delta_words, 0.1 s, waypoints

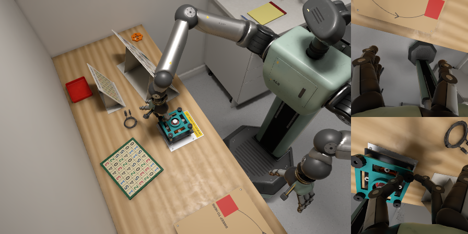R -117 1100 661, -4 100 3, -80 -5 60, 22, tips 0 -23 145, 23 104 128, 0 17 148, -23 104 128. L 369 944 258, 0 100 0, -61 0 80, 126, tips 0 76 145, 23 -74 147, 0 -74 147, -23 -74 147. Base. Camera 1222, -3 86 51, 100 4 0

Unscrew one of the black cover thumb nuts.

R right 1 up 3 away 2 cw 54 open 7t500494500i500500500m500505499r500500500 L down 1 tipaway 0 B500500500
